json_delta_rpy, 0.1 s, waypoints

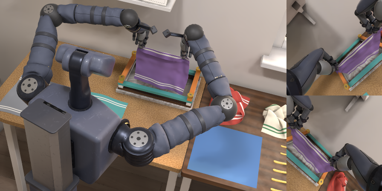R 618 -108 1047, 4 1 -100, 89 45 4, 0, tips 14 40 125, 21 50 126, 4 50 126, -13 47 122, -27 49 109. L 569 70 1047, 4 1 -100, -100 -5 -4, 0, tips 15 -41 125, 21 -52 126, 5 -51 126, -12 -47 122, -28 -49 109. Base. Camera -729 -630 2144, 65 33 -69, 52 -85 8

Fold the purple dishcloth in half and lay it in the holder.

{"right": {"position": {"x": -17.0, "y": -10.5, "z": 10.0}, "rotation": {"roll": 0.1, "pitch": 0.6, "yaw": 0.0}, "thumb": {"thumb_x": 4.2, "thumb_y": 32.2, "thumb_z": -14.9}, "index": {"index_x": -1.6, "index_y": -17.3, "index_z": -7.4}, "middle": {"middle_x": 0.5, "middle_y": -8.1, "middle_z": -4.1}, "ring": {"ring_x": 0.0, "ring_y": -0.1, "ring_z": 0.0}, "little": {"little_x": -0.1, "little_y": -0.1, "little_z": 0.0}}, "left": {"position": {"x": -17.0, "y": -10.5, "z": 10.0}, "rotation": {"roll": 0.1, "pitch": 0.1, "yaw": 0.0}, "thumb": {"thumb_x": 4.2, "thumb_y": -31.9, "thumb_z": -14.7}, "index": {"index_x": -1.4, "index_y": 18.9, "index_z": -8.3}, "middle": {"middle_x": 0.0, "middle_y": 8.4, "middle_z": -4.3}, "ring": {"ring_x": 0.0, "ring_y": 0.6, "ring_z": 0.0}, "little": {"little_x": 0.1, "little_y": 0.0, "little_z": 0.0}}}
